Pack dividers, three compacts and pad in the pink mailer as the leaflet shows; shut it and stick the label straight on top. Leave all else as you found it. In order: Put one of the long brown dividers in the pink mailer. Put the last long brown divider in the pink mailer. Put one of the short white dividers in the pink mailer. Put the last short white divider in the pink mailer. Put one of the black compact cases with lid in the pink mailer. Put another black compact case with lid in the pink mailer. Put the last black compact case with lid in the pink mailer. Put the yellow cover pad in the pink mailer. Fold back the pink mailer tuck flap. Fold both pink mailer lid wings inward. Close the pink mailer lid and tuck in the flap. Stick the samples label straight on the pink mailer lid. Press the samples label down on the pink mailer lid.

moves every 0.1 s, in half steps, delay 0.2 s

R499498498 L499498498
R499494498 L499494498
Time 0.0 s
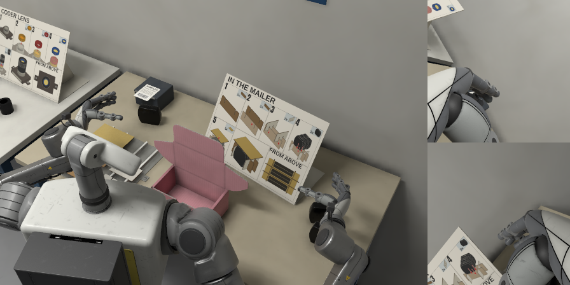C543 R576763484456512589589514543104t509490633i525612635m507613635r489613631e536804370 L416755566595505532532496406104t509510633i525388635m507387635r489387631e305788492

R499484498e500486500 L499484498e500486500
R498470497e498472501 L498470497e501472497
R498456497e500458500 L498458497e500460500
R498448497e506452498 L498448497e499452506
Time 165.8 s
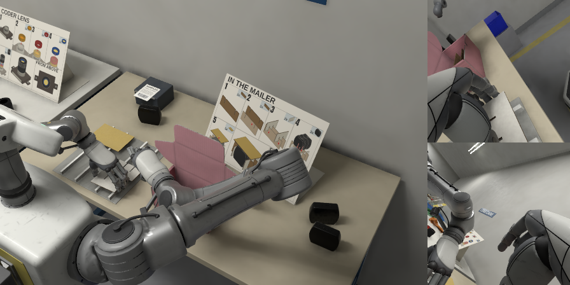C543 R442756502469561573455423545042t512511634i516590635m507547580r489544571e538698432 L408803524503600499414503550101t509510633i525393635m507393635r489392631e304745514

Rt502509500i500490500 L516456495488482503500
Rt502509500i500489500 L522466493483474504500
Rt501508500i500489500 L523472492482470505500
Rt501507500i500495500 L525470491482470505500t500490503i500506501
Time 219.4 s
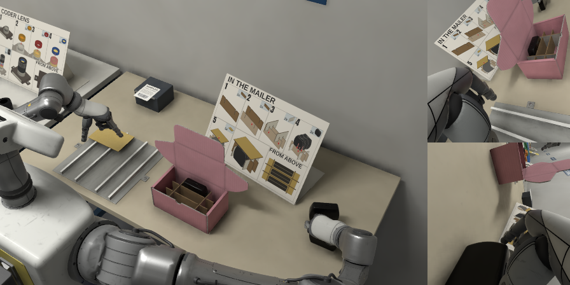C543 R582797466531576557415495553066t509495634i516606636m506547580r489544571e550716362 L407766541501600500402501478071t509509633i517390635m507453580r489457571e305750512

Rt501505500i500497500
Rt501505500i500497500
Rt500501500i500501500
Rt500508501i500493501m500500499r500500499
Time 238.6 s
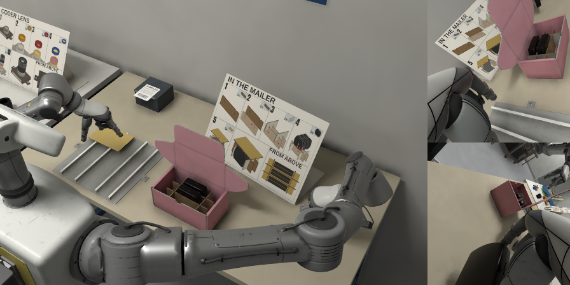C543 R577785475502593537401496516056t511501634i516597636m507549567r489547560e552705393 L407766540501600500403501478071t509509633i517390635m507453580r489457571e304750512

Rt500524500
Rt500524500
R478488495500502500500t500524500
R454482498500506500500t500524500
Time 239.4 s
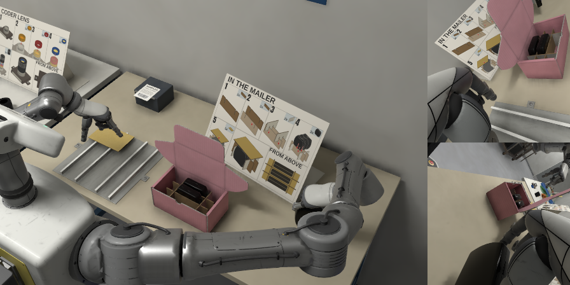C543 R569783476504593537402496520055t511501634i517597636m507549567r489547560e552701387 L407766541501600500403501478071t509509634i517390635m507453580r489457571e305750512

R382458501501514502500t500524500e494452464
R385458502501514502500t500524500e493454474
R385460502501514502500t500524500
R386464506501514502500t500524500i500477499
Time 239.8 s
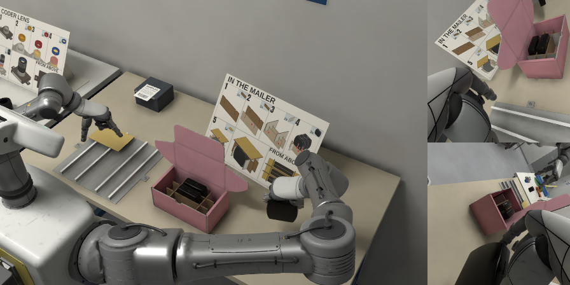C543 R546775476508593536405497530055t511501634i517597636m507549567r489547560e552690377 L407766541501600500403501478071t509509633i517390635m507453580r489457571e305750512

R385472514501516502500t500524500
R386480523500516500500t500524499
R391488529501514502500t500524499
R397496532501512502500t500524499e504514552
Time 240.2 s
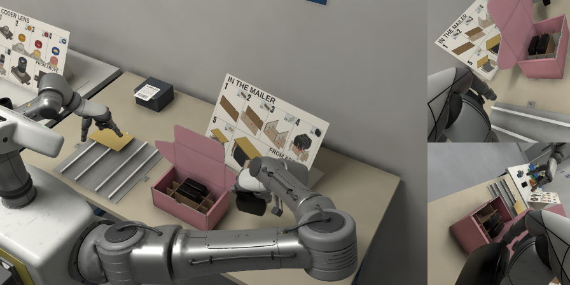C543 R523768478512593535409497541055t511501634i516597636m507549567r489547560e550682375 L407766541501600500403501478071t509509633i517390635m507453580r489457571e305750512

R404504535501510502500t500524500e510558553
R401510542503512501500t500524500e513584561
R398510548503514501500t500524500e508594576
R396510552503516501500t500524500e497594592
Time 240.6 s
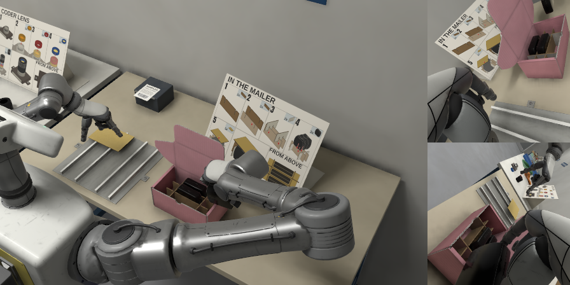C543 R502767485515593533413497549055t511501634i516597636m507549567r489547560e551684385 L407766541501600500403501478071t509509633i517390635m507453580r489457571e305750512

R402510551504516500500t500524500e486588594
R419508540504512500500t500524500e482574580
R442508528503508501500t500524499e482552561
R474502514t500524499
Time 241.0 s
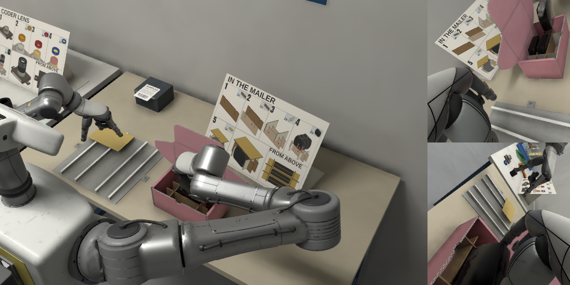C543 R481769495519593531419497558056t511501634i516597636m507549567r489547560e550701403 L407766541501600500403501478071t509509633i517390635m507453580r489457571e305749511

Rt500524499
R501500497t500524500
Rt500524500
R500504496502502499500t500524500
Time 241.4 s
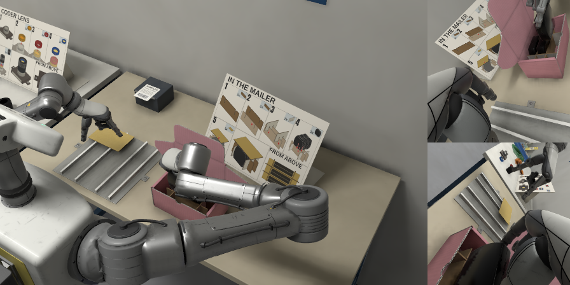C543 R473770499520593531421496561055t511501634i516597636m507549567r489547560e548707411 L407766541501600500403501478071t509509633i517390635m507453580r489457571e305750512

R501516487501502497500t500524500
R501530483500502496500t500524500
R501544487t500524500
R501548494t500524499
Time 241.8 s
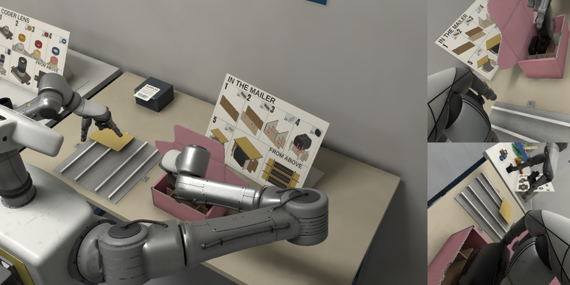C543 R473771498520593532421496561056t511501634i516597636m507549567r489547560e548709410 L407766541501600500403501478071t509509633i517390635m507453580r489457571e305750512

R501540497502500499500t500524499
R499532498t500524499i502477499
R499536498t500524500
R498544497t499524500
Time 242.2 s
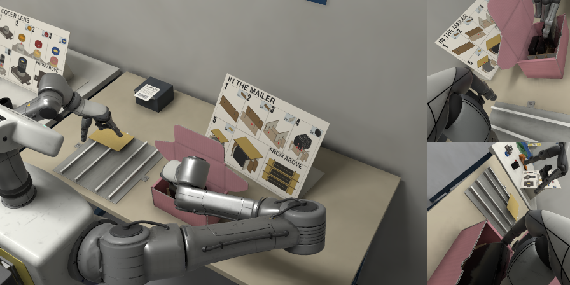C543 R473781497522592531421498562055t511501634i516597636m507549567r489547560e547717410 L407766541501600500403501478071t509509634i517390635m507453580r489457571e305750512

R500548496t500524500
R501548497t500524500
R501538497t500524500
R499526498t500524500
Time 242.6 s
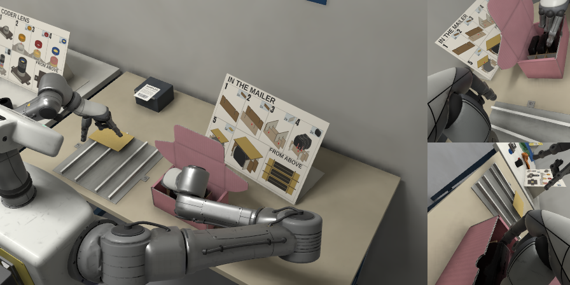C543 R473790497522592532421498562055t511501634i517597636m507549567r489547560e546725409 L407766541501600500403501478071t509509634i517390635m507453580r489457571e305750512

Rt500524500
R501504497t500524500
Rt500524499i501477499
Rt499524499
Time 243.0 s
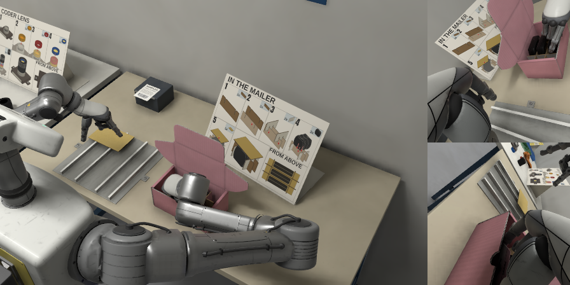C543 R473795497522592532421497562055t511501634i517597636m507549567r489547560e545730408 L407766541501600500403501478071t509509633i517390635m507453580r489457571e305750512

Rt500515500i501485500 L499502503499498498500t500502499i500498499
Rt500503500i501496500 L497510518494490499500
R501500497t500499500i501500500 L494524539488480496500
Ri500501500 L491538565481468493500
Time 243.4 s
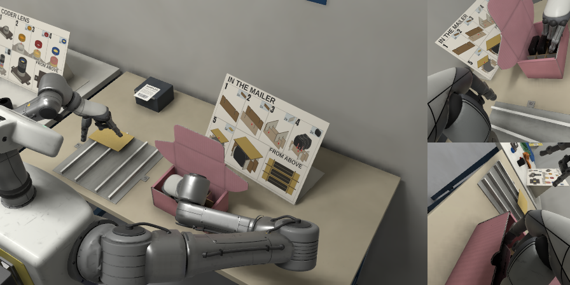C543 R473795497521592532421497562056t511501634i516597635m507549567r489547560e545730408 L407767541501600500403501477071t509509633i517390635m507453580r489457571e305750511

R502498499t500499500 L488550581477458491500
R502494499t500499500i500501500 L485556592475452487500
R501486497t499497500i500504500 L483560596476448485500
R500468496t499493500i500508500m500499505r500498504 L481560600477448482500
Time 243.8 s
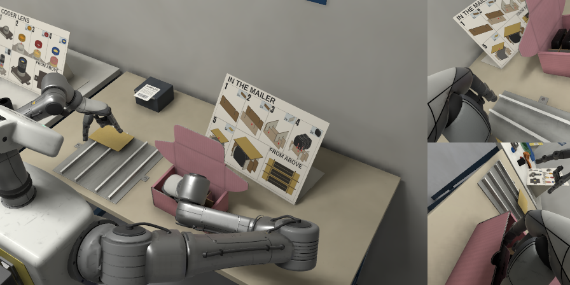C543 R473795497522592532421497562058t510500634i516599635m507549567r489547560e545730408 L405774553507599488410501457072t509510633i517392636m507453580r489457571e306754510

R504448495498502501500t499492500m500498508r500497507 L481560597478448481500
R514430489497504502500t499495500i500507500m500498508r500497507 L482558592481450481500
R535426477495510503500t500499500m500500506r500499506e523420476 L485552581484456482500
R568442457493520507500m500500504r500500504 L488540560489466486500
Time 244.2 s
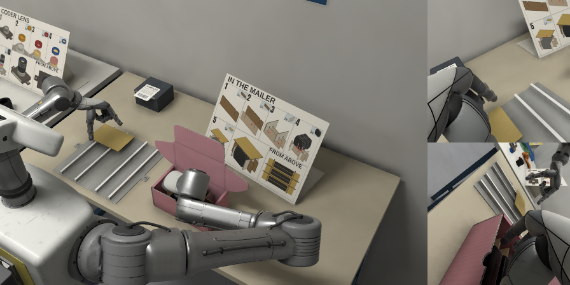C543 R474790497522592532422497562068t509493633i516607635m507547572r489545564e546725408 L403787574526593475431500428072t509511632i517392636m507453580r489457571e311762507

R594464443489528512500m500500503 L492526540494474490500
R607474434487532513500
R609474433487532513500r500500501 L499500503
R608474436488532515500
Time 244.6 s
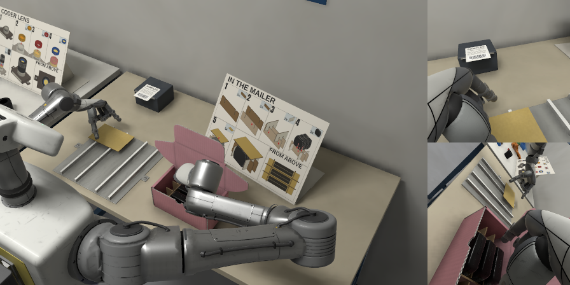C543 R486778489521595524430497572071t509492634i516611635m507547579r489544571e551711396 L401796587542587473451497413072t509511632i517392636m507453580r489457571e317767507

R607476437488532515500
R607476437488532515500
R607476437489532516500
R607476437491534515500
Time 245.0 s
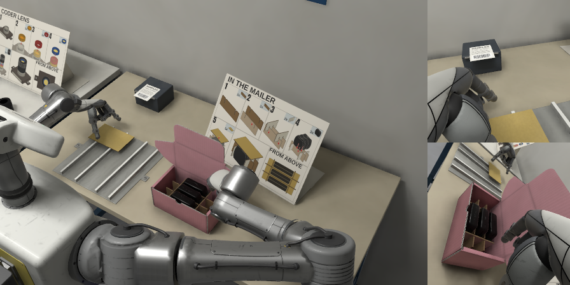C543 R509773475515598512449497586071t509492633i516611635m507547580r489544571e552697373 L401796588543587475452498412072t509511632i517392636m507453580r489457571e317767506

R601476438491532515500
R585480448491526513500
R559484462494518509500
R529492482e495486492
